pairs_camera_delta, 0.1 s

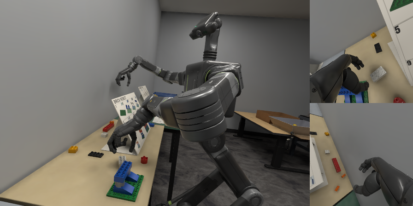R -239 -143 1193, -9 98 16, -88 0 -48, 49, tips 15 15 124, 24 79 125, 6 79 125, -10 40 66, -21 39 59. L -131 191 638, -10 98 17, 98 7 19, 49, tips 15 -15 124, 24 -79 125, 6 -79 125, -10 -40 65, -22 -40 58. Base. Camera 390, 10 -98 -16

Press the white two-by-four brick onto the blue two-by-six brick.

R: position x=-1 y=+0 z=+1 rotation rx=-0.1 ry=+0.0 rz=+0.0 grip=-1 thumb thumb_x=+0 thumb_y=+0 thumb_z=+0 ring ring_x=+0 ring_y=+0 ring_z=+0 little little_x=+0 little_y=+0 little_z=-1 | L: position x=-9 y=+23 z=+35 rotation rx=+0.4 ry=-4.9 rz=-0.9 thumb thumb_x=+0 thumb_y=+0 thumb_z=+0 index index_x=-1 index_y=+0 index_z=+0 middle middle_x=+0 middle_y=+0 middle_z=+0 ring ring_x=+0 ring_y=+0 ring_z=+0 little little_x=+0 little_y=+0 little_z=+0
